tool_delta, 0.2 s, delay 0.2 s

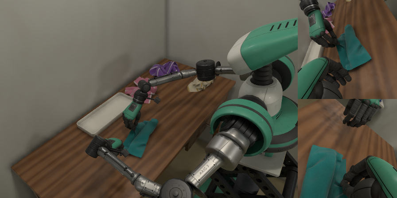R -105 858 850, 1 100 1, -67 1 -74, 0, tips 16 51 120, 22 56 125, 4 54 124, -12 51 122, -28 54 109. L -168 831 638, -1 100 1, -28 1 -96, 36, tips 15 -21 124, 21 -72 125, 4 -72 126, -13 -72 122, -28 -75 109. Base. Camera 1708, -2 62 78, 100 4 0

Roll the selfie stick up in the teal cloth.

R509497482500500500500t502514493i498486494m501494497r500500500l500500500 L500500500500500500499t500500500i500501500m500500500r500500500l500500500 B500500500
